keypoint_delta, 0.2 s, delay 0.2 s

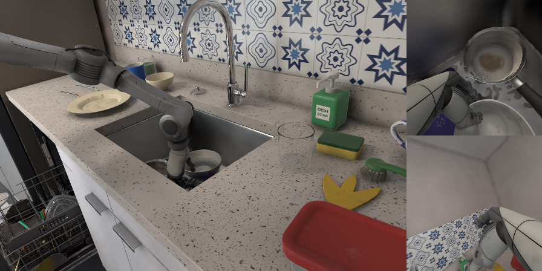R -226 -73 488, 54 41 74, 83 -42 -37, 104, tips 9 -10 133, 25 112 135, 7 113 135, -11 113 131. L -113 604 853, 39 79 48, 50 -62 61, 24, tips 15 -30 134, 25 -70 135, 7 -70 135, -11 -71 131. Camera 1345, -5 47 88, 99 11 0

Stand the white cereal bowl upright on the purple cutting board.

R500500500500500500500500500 L500500500494508492506492508t501494500i500508500m500508500r500508500
